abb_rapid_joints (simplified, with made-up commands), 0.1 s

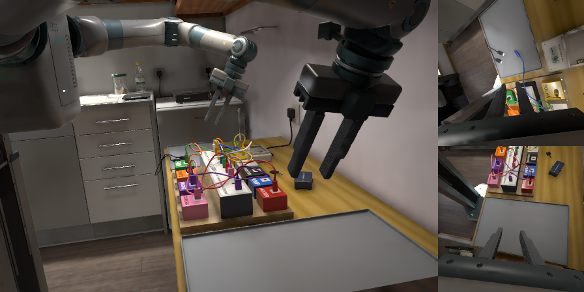R joints 100 62 -108 92 120 -80 -66, 561 -374 211, -18 39 -90, 98 4 -18, 46. L joints 95 44 -108 99 -70 96 -49, 505 293 174, -46 8 -88, 87 -17 -47, 25. Torso joints 710. Base. Camera 334 -862 400, 16 95 -26, 98 -18 -6
T_ROB_R: MoveAbsJ [100.4,62.4,-108.0,91.9,120.4,-80.2,-66.1], v10, fine, tool0;
T_ROB_R: g_MoveTo 46.2;
T_ROB_L: MoveAbsJ [95.4,44.2,-107.5,98.5,-69.5,96.3,-49.0], v10, fine, tool0;
T_ROB_L: g_MoveTo 25.3;
Set_torso [710.0];
Set_base [0.0,0.0,0.0];

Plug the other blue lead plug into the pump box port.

T_ROB_L: MoveAbsJ [97.5,47.2,-112.1,104.7,-78.8,96.4,-33.3], v300, fine, tool0;
Set_base [0.0,-0.1,0.0];
